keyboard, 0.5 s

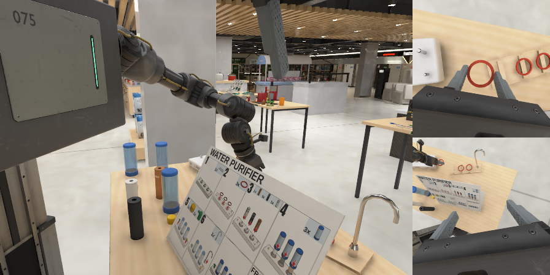R 123 -5 235, 32 86 39, 78 0 -63, 110. L 187 382 820, 44 89 10, 25 -2 -97, 58. Base. Camera 480, 0 26 97, 100 0 0

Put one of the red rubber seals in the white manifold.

L> a57 r50 w117 q16 j1 x15
